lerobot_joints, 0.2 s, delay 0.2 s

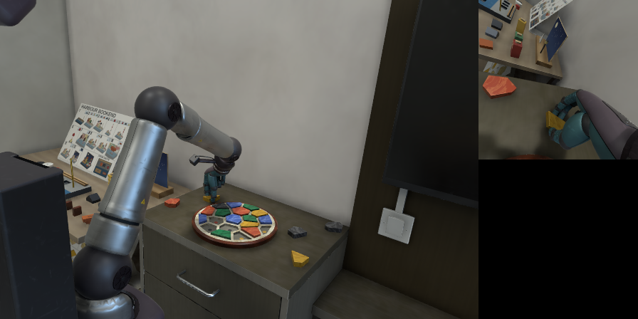R joints -2 31 -3 87 43 45 -77, 612 96 17, 0 0 -100, 65 76 0, 21, tips 15 28 124, 24 64 126, 6 64 125, -10 40 63, -21 39 57. Torso joints 533. Base. Camera -351 -512 548, 84 44 -32, 48 -87 6
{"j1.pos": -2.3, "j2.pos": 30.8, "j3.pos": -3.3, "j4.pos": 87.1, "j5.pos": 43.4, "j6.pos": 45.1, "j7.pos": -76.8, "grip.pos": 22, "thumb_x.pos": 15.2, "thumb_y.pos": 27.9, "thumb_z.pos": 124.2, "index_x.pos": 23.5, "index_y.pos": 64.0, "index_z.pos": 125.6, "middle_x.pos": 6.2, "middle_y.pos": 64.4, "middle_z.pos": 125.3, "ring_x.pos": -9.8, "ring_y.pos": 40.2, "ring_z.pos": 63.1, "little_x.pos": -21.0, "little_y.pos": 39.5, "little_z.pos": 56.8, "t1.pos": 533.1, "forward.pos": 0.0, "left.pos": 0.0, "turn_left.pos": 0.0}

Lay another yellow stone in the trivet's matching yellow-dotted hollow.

{"j1.pos": -2.9, "j2.pos": 31.8, "j3.pos": -5.1, "j4.pos": 81.2, "j5.pos": 41.1, "j6.pos": 48.5, "j7.pos": -71.5, "grip.pos": 7, "thumb_x.pos": 16.8, "thumb_y.pos": 41.4, "thumb_z.pos": 121.1, "index_x.pos": 22.7, "index_y.pos": 57.0, "index_z.pos": 124.0, "middle_x.pos": 6.1, "middle_y.pos": 57.4, "middle_z.pos": 122.3, "ring_x.pos": -9.8, "ring_y.pos": 40.3, "ring_z.pos": 59.3, "little_x.pos": -20.9, "little_y.pos": 40.1, "little_z.pos": 54.2, "t1.pos": 533.1, "forward.pos": 0.0, "left.pos": 0.0, "turn_left.pos": 0.0}
